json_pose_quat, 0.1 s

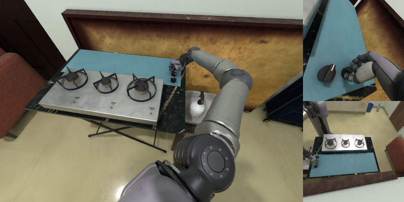R 483 -556 751, 0 0 -100, 100 1 0, 25, tips 13 21 105, 17 58 105, 3 58 105, -10 59 102. Base. Head -40 55. Camera 105 -49 1293, 44 -37 -82, -64 -77 0
{"arm": {"position": [0.483, -0.556, 0.751], "rotation": [0.001, -0.704, -0.710, 0.001], "gripper": 0.025, "thumb": [0.013, 0.021, 0.105], "index": [0.017, 0.058, 0.105], "middle": [0.003, 0.058, 0.105], "ring": [-0.010, 0.059, 0.102]}, "base": [0.000, 0.000, 0.000], "head": [-0.698, 0.960]}

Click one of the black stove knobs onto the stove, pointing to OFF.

{"arm": {"position": [0.483, -0.556, 0.749], "thumb": [0.013, 0.021, 0.104], "ring": [-0.010, 0.058, 0.102]}, "head": [-0.696, 0.960]}
